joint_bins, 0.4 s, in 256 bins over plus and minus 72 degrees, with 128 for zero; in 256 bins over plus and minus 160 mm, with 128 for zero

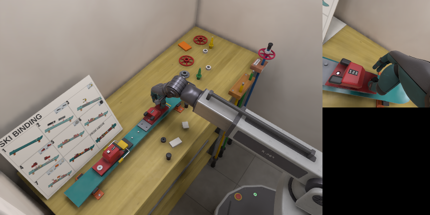R joints 14 98 128 -14 -63 23, 733 -194 79, -1 0 -100, 82 -57 -1, 37, tips 15 20 122, 24 72 123, 6 72 122, -9 31 78, -18 32 70. Torso joints 550. Base. Camera 456 515 1019, 21 -58 -79, -94 -35 0

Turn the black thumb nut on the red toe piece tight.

129 129 126 131 129 122 56 128 132 127 128 128 128 128 128 128 128 128 128 128 128 128 128 128 128 128
